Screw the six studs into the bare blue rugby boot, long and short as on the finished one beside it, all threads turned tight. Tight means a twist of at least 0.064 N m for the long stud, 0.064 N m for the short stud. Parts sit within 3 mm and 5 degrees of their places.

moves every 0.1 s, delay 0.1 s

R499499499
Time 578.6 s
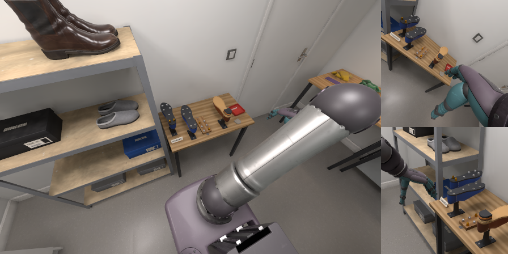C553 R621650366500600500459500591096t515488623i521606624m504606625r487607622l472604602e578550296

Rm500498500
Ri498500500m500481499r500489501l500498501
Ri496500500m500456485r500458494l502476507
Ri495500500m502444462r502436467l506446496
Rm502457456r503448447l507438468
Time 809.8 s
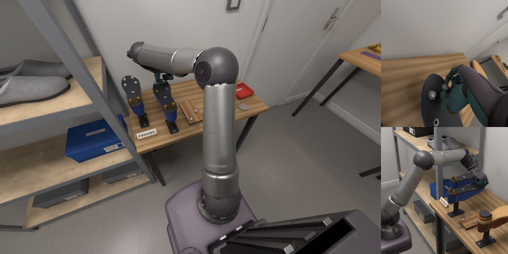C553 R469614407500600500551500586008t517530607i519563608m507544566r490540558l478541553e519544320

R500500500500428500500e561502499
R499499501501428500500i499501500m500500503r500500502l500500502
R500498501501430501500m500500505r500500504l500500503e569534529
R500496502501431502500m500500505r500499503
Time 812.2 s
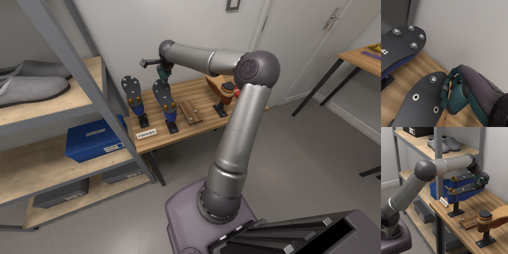C553 R468614408501600498457502590005t517533606i518561607m507544566r490540559l479540553e543546322

R501500496502575500500i502489496m500501498r500501499l500501499e437498499
R501500496502573499500t500505498i501491497m500501499e440510512
R501499496502555499500t499502499i500497499e455513515
R500500497502531499500t499499500i499501500m500499501r500499501l500499501
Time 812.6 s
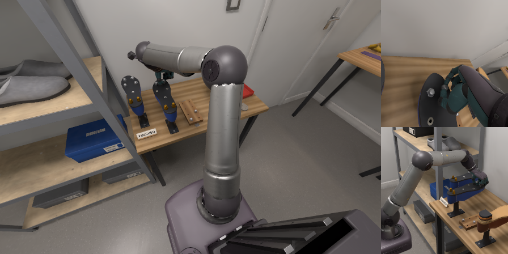C553 R469614408499600498535502594005t518533606i519561608m507544563r490541557l478541551e523543319

R501500498501494499500t499497500i500503499
R501500499500462499500t500495500i500504499
R501499500500441500500e546487485
R501499500500432500500i500502500
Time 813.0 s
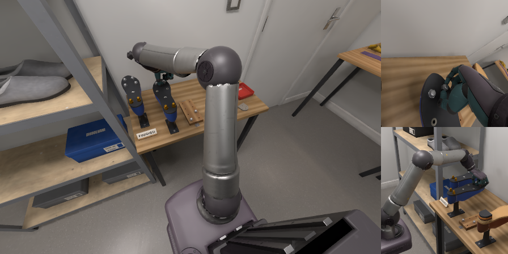C553 R469615407500600499536501593010t518529605i518564607m507543564r490540558l478540552e520543319

R500499500500430500500m500500504r500500502l501500502e562507504
R499498500501430501500
R500497501501431501500i500501500
R500497502502431502500m500500502r500500502l500500502e565558546
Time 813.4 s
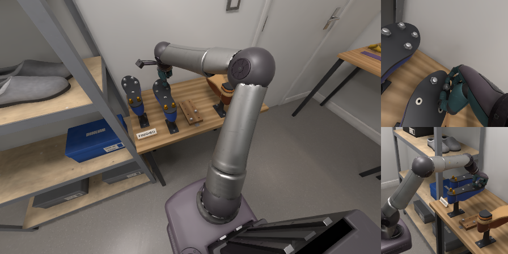C553 R468615407502600498462503592012t518528605i518565607m507543568r490540560l479540554e538544320

R500496502501430502500
R501496502501428503500i499500501
R502497502500436503500t500504501i500496501m499500506r500500505l500499504
R501499501500454502500
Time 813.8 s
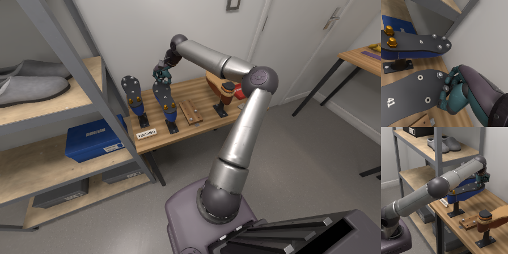C553 R468614408502600500408502540012t518528605i517566608m507543569r490540562l478540556e555563334

R501500499500474502500i501495500
R500500498500488501500t499499500i500495500
Rt499497500i500495500
Rt500498500i500499500
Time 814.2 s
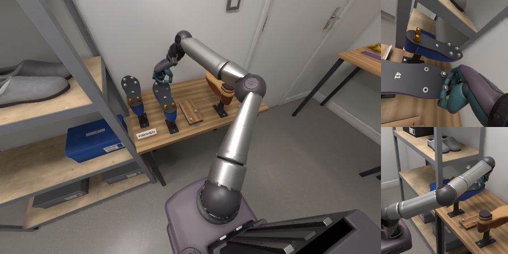C553 R468614408500600500401500510006t518531606i518562608m506543574r491540566l478539559e554574343

R501499500500510500500t500503499i501497498m500501499r500500499
R501499499500532500500t501507497i502494496m500500497r500500497l501500498e511473479
R502499499500553500500t501509496i502492495
R502499498500565500500m500500497r500500497l501501497
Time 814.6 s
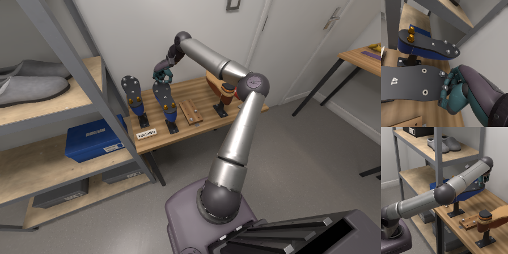C553 R468614408501600500404501527005t518532606i519560608m506543573r491540564l479539558e555572341

R502500497500570500500t501508497i501490495m501500497r500500497e466427445
R502500496501570501500m501500497l501500498
R501500496501570501500m500500497r500500497l500500498
R502499496502570501500m500500497l500500498e432464466
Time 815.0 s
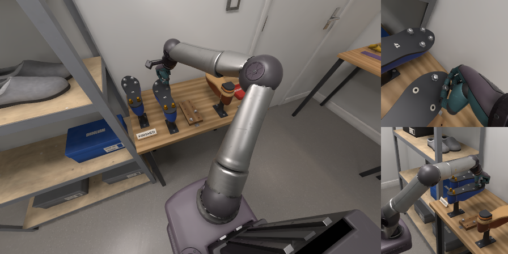C553 R468615408501600498449502586005t518533606i518561608m507543569r491540561l479540556e548550325

R502499496502571500500m500500497r499500497l500500498e435482482
R501498496502573500500e439498499
R501498496502571499500t500505498i501492497m500500498l500500499e442510511
R501498496502553499500t499502499i500497499m500500501r500500501e457512513
